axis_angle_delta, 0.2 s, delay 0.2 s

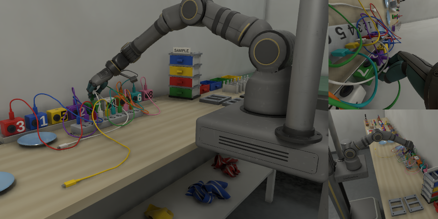R 679 118 89, 57 2 -82, 2 100 4, 2, tips 13 29 104, 13 49 105, 6 37 54. Base. Camera -204 768 326, 61 -75 -26, -77 -64 0

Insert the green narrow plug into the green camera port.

position: 0.2 -0.2 -0.4; rotation: 0.76 0.10 -0.64 1.9; gripper: 0.0; thumb: 0.1 1.3 -0.4; index: 0.3 -1.4 -0.5; middle: 0.0 0.0 0.0
base: 0.0 0.0 0.0
